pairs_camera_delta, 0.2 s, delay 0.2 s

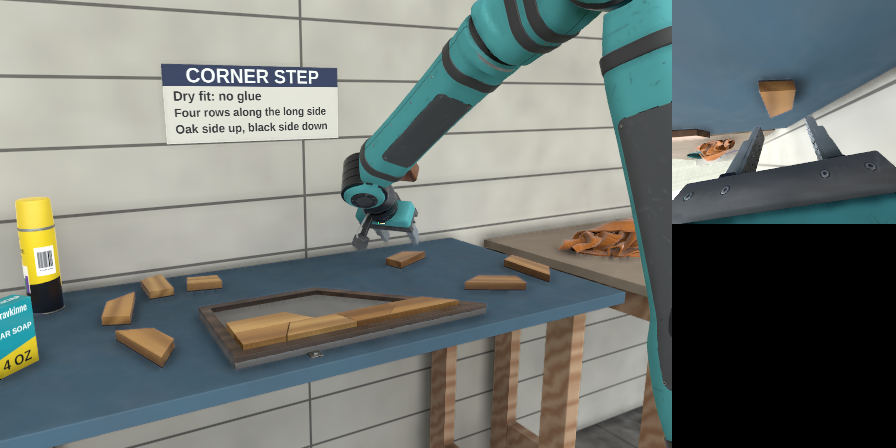R 137 28 1160, 38 48 79, -88 -9 47, 58. Camera 325, -1 -98 -20

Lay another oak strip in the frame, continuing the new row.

position x=+9 y=+15 z=+18 rotation rx=+0.9 ry=+8.4 rz=+0.9
